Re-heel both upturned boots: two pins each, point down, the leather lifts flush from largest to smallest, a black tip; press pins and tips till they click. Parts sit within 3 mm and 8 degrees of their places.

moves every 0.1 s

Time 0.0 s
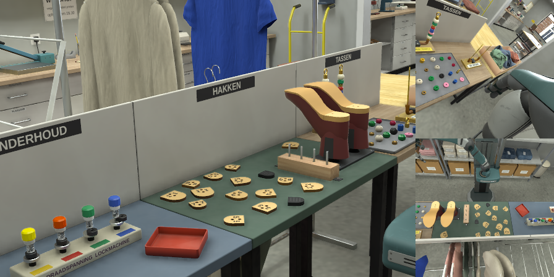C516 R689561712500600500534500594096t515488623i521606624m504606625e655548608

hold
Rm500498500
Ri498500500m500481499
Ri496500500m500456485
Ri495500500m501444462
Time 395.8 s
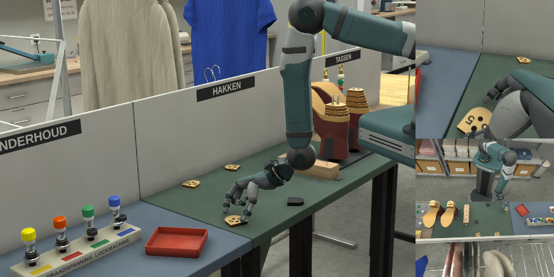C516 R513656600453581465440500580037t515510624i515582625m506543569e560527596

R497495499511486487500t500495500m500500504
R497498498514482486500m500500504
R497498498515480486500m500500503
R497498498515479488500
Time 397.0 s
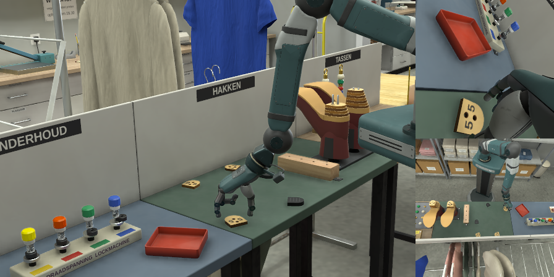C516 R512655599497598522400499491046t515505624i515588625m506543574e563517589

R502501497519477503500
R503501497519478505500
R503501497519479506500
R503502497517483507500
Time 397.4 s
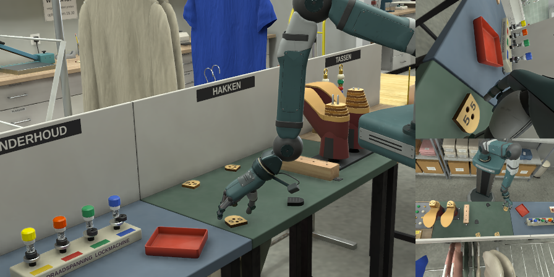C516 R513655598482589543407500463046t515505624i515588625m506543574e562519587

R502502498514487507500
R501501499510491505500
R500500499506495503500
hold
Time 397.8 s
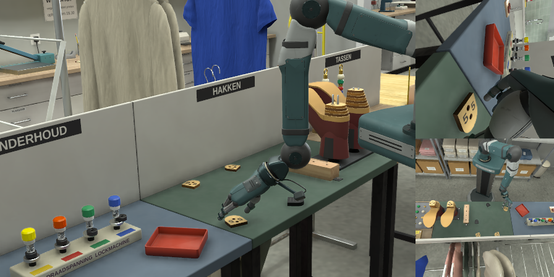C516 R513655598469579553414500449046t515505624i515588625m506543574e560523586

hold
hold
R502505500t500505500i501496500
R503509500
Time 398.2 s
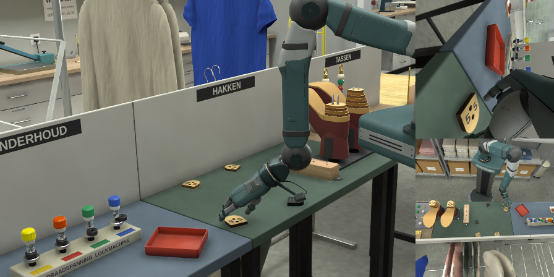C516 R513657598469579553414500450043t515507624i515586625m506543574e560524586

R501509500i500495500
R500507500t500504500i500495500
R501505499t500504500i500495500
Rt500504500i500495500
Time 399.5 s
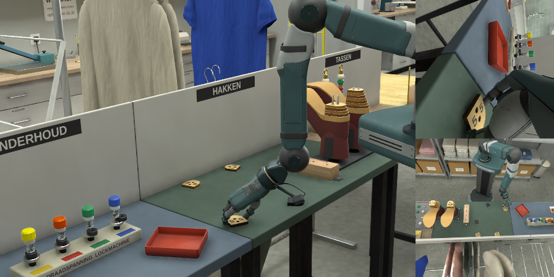C516 R513659598475584549411500455030t515514624i515576625m506543571e559525587

R498498503484516493500
R497498503481519493500
R498499503480522494500
R498499503481523496500
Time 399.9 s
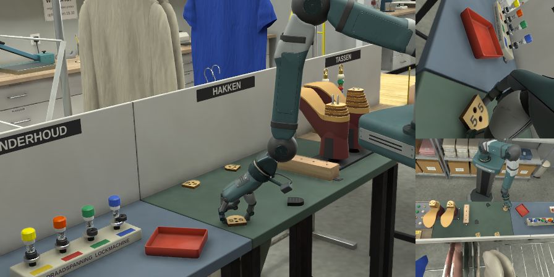C516 R513659598495596527401499484030t515514624i515575625m506543569e561521589

R498499503481524498500
R499500504482525500500
R500500504482525501500
R501500504483525503500
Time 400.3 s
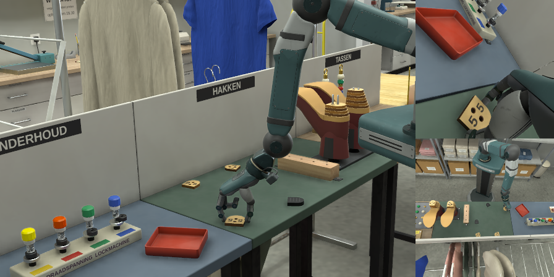C516 R513659599500600501402500521030t515514624i515575625m506543569e562520591

R501500503483525505500
R502500503483524506500
R503500503484524508500
R503501503484524510500
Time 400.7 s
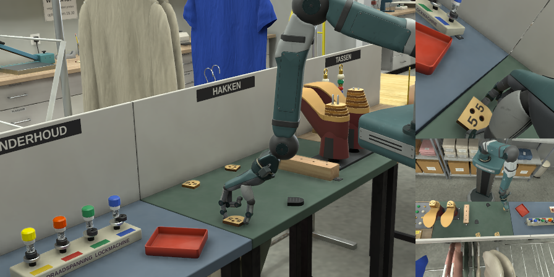C516 R513658599485597479416500555030t515514624i515575625m506543569e562521593

R503502502484523512500
R503502502484521514500
R505502501485520515500
R504503501485518518500
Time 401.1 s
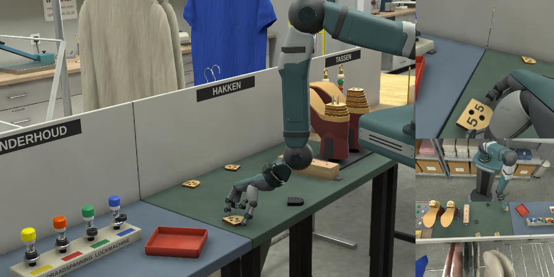C516 R513658599457584466438500578030t515514624i516576625m506543569e560527595

R504504501486516519500
R504504501487513519500
R503503500490510517500
R502502500493506512500
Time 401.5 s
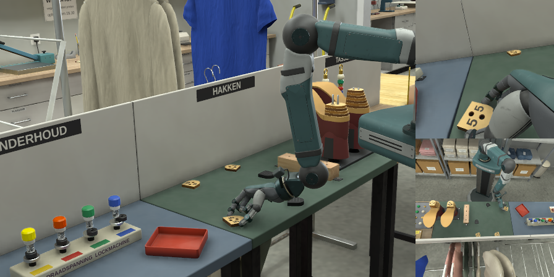C516 R514659599432563463452500588030t515514624i516576625m506543569e557539597

R501502500496503507500
hold
hold
R500500500500500501500
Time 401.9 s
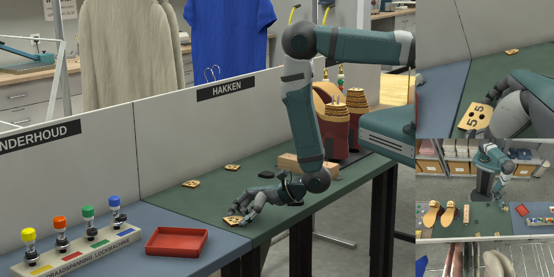C516 R514659599429559463454500589030t515514624i516575625m506543569e556543597

hold
hold
R500499500t500503500i500497500m500500499
R500499500500500501500t500501500i500499500
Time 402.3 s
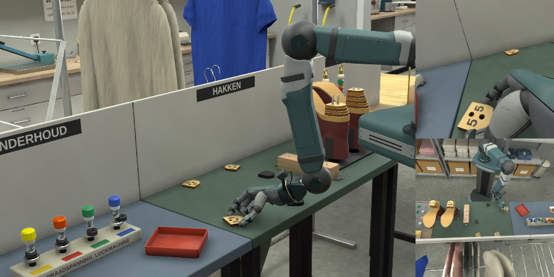C516 R514659599428559463454500589031t515514624i515576625m506543569e556543597

R498501500497502505500t500499500i500501500m500500501
R497502499495503509500t500497500i500503500m500500501
R498502498496502507500t500495500i500505500
hold
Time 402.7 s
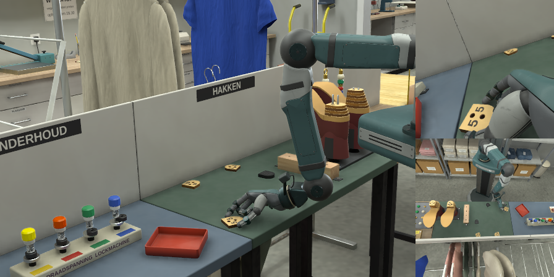C516 R513659599422550462457501590036t515510624i515580625m506543570e555548597

R500500500500500501500t500498500i500504500m500500502
Ri500503500m500500503
Rt500501500m500500504
Rt500507500i500495500
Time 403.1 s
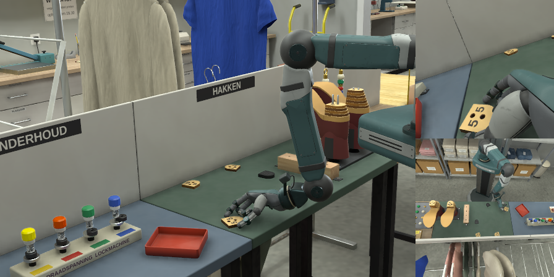C516 R513659599422550462457500590038t515510624i515583625m506543573e555548597

R498500499i500495500
R497500498500499500500i500495500
R498500498t500504500i500495500
Rt500500501i500499500
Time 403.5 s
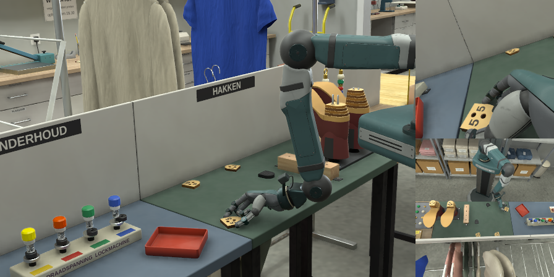C516 R512659598422550462456500590030t515515624i515578626m506543574e555548596

R500500500t500504500i500496499m500500499
Rm500500497
Rt500505500i500495500
Rm500500497
Rm500500497
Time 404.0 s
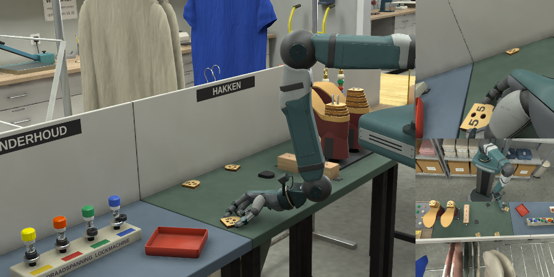C516 R512659598422550462456500590030t515515625i515577626m506543571e555548596

Rm500500497
hold
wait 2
R500499500
R500497501
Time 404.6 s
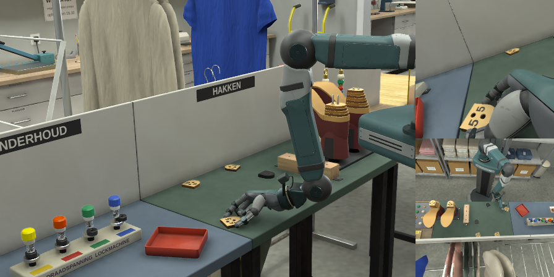C516 R512659598422550462456500590030t515515625i515577626m506543568e555548596

R501489501
R503479504500501500500
R511471515500504500500
R521468527500508500500
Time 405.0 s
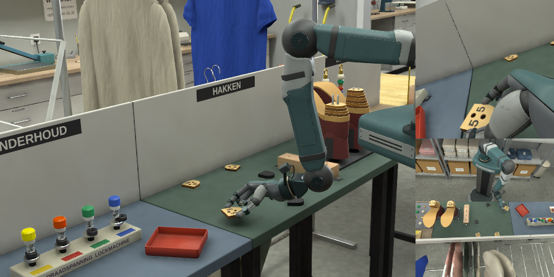C516 R513653600422550463457500590030t515515625i515577626m506543568e557540598

R529471537500510500500
R533475543500512501500
R535477545500513501500
R535477545500514500500
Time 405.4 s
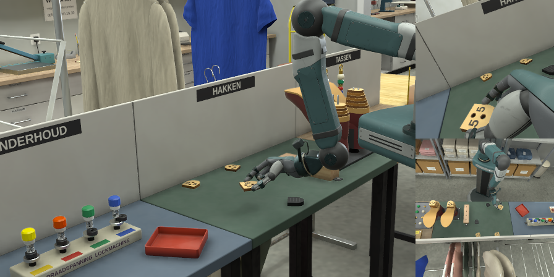C516 R527640619416550478475500597030t515515625i515577626m506543568e565529610

R535477545500514500500
R535477546500515500500
R535477546500515500500
R535477546500515500500
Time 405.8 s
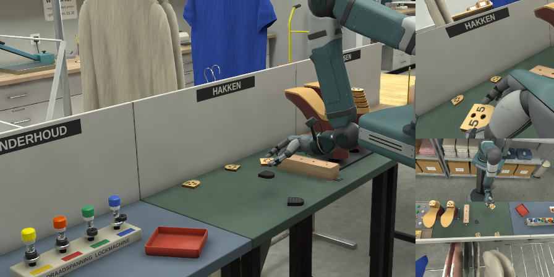C516 R542629638413550496496500600030t515515625i515577626m506543568e578519622

R535478546500515500500
R535478546500515500500
R536477546500514500500
R536477546501514500500
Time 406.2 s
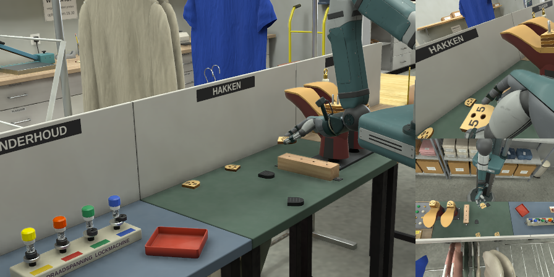C516 R557620658415550515517501598030t515515625i515577626m506543568e593508628

R537477545501514500500
R537477545500514500500
R538477544500513500500
R538477543500513500500
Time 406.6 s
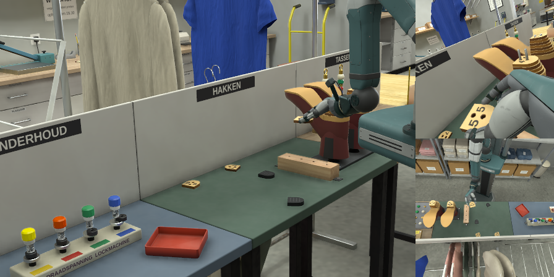C516 R573610678419550532537500593030t515515625i515577626m506543568e609498629

R538477543500512500500
R539476544500512499500t499505499i501496499m500501499
R539476544500511499500
R539477543500511500500
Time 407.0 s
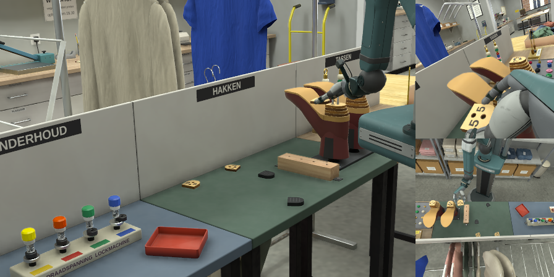C516 R589599697426550545552500585030t514515624i515577625m506544567e621491625

R537481540500510500500
R532487536500508500500
R521499523501505500500
R510510510
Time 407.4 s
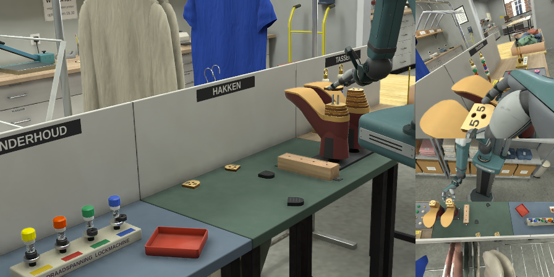C516 R601594711432550553562500579030t514516624i516577625m506544567e627490626

R504510503500501500500
hold
Rt502504500
hold
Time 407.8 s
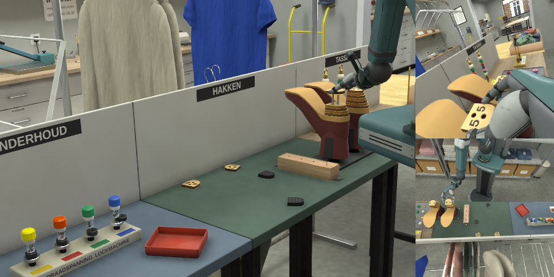C516 R602597712432550554562500578030t514516624i516577625m506544567e627491628

R500501499
R501502498499501501500
R501503497498501502500
R501505498
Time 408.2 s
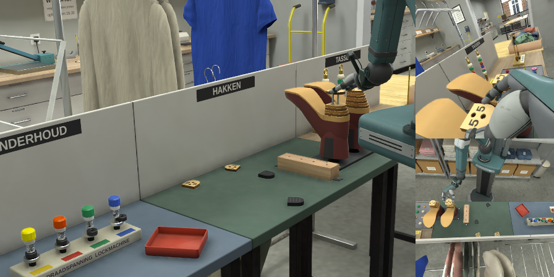C516 R603598711432549554563503578030t515515624i516577625m506544567e627492628

R501506499
R500507500
R500506500
R500504500
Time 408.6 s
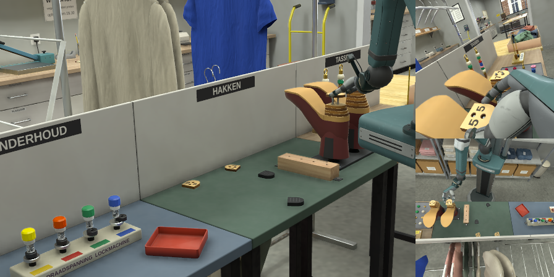C516 R603600711432549554563503577030t516515625i516577625m506544567e627493630

hold
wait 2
Rt500502500i500498500
R500498500t500499500i500499500
R500493500t500498500i500502500
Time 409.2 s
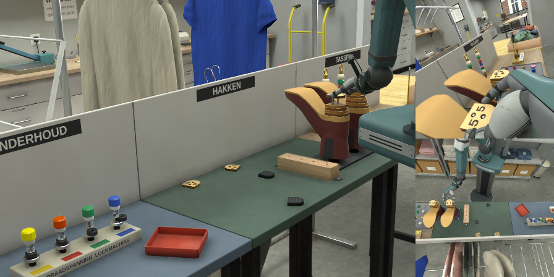C516 R603601711432550554563503577031t515515625i515577625m506544567e627493630

R500489499t500497500i500503500
R501491499
Rm500499503
Ri500501500m500499505
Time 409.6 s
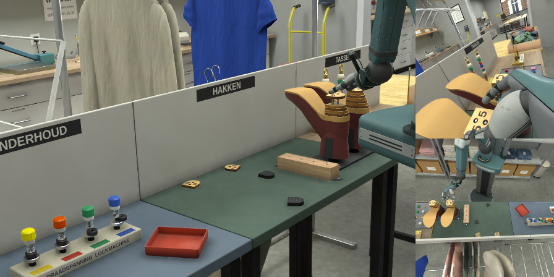C516 R603597711432550554563503577035t515512625i515580625m506544568e628491628

Ri500501500m500500506
R500500499499500500500t500507500i500494500m500500505
R500500500498499498500t500504500i500497500
R499499501497498496500t501515498i501486498m500500499
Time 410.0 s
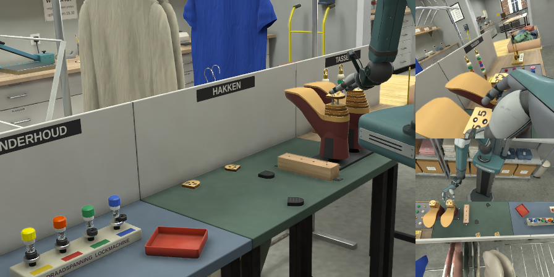C516 R603597711432551553563503578029t515516625i515577625m506543574e628491627

R499499502494496492500t500504500i500495500m500500501
R499498502492494488500t500503500m500500501
R498497502490492484500t499501501i499499501m500500501
R498497503490490482500t500506499i500494499m500500499
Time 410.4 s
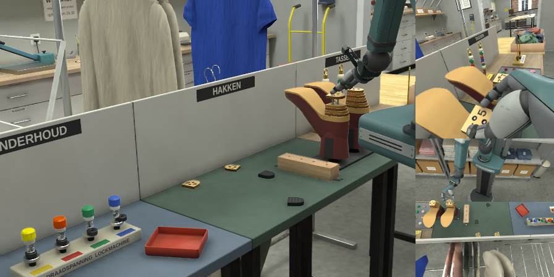C516 R603597711438567541557502582021t516521624i515572625m506543575e628487622

R498498503491488482500t501521495i502480495m500500497
R498498503492488484500t500506499i500495499m500500499
R498498503494490487500t501511497i501490497m500500498
R499500502496492491500t499490503i498511503m500500502
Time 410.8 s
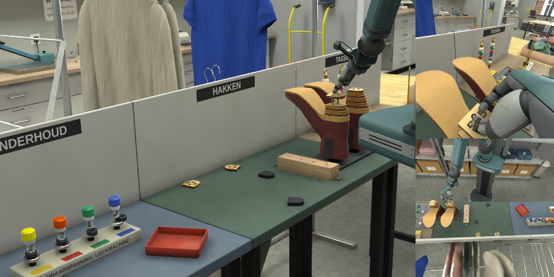C516 R602597712451584522542501591003t516534622i516560623m506543573e629485619

R499506501498496495500t499491502
R500512500
R500516499i500504501
R500517499t500497500i500503500
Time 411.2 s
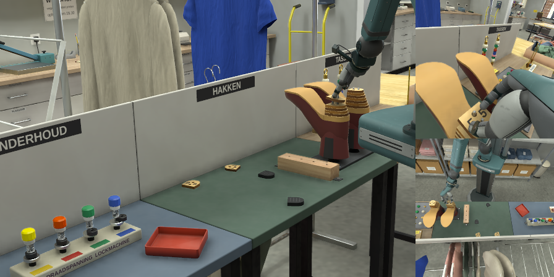C516 R602600712454587519539500592014t515526624i515567625m506543574e628487622

R500515499500500500500t500497500
R500511500i500503500
R501507499t499497501
R500507499t498498501
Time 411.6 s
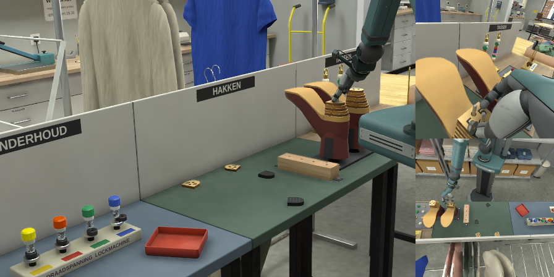C516 R602604712454586520539500592015t517526624i516568625m506543574e628488624

R500507500t498503500i499497500m500500499
Rt498507499i500493499m500500497
Rt499509498i501491498m500500498
R500504500t498502499i500497499
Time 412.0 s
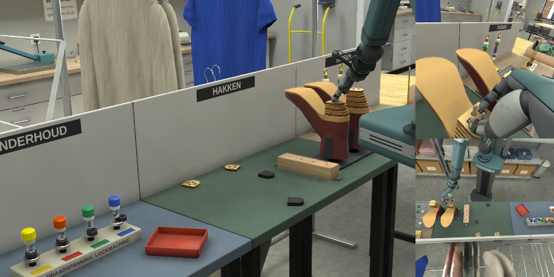C516 R602604712454587519539500592007t518531623i517563624m507543572e628488624

R500499499t497488501i499512501m500500501
R501489500t497479502i498521502m500500502
R498479499500499499500t498478501i499519501
R483475495499492496500t500488500
